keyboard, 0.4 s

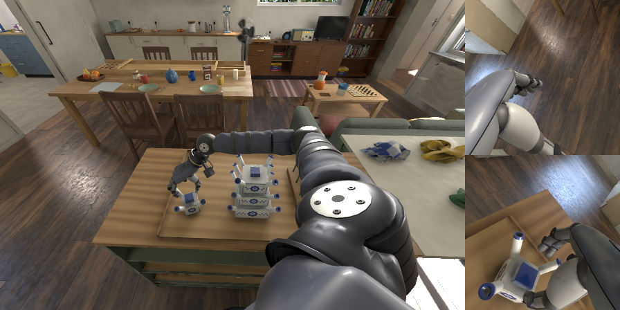R -177 572 410, 1 100 0, -95 1 -31, 62, tips 15 8 125, 24 85 125, 6 85 126, -10 40 66, -22 39 59. L -553 253 43, 0 100 0, 72 0 -70, 96, tips 15 12 123, 21 -106 124, 4 -106 125, -13 -107 122, -28 -104 102. Base. Head -46 43. Camera 707, 0 68 73, 100 0 0

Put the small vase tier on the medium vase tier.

R> f21 w2 x10 thumb 0 6 0 index 0 -6 0 middle 0 -5 0
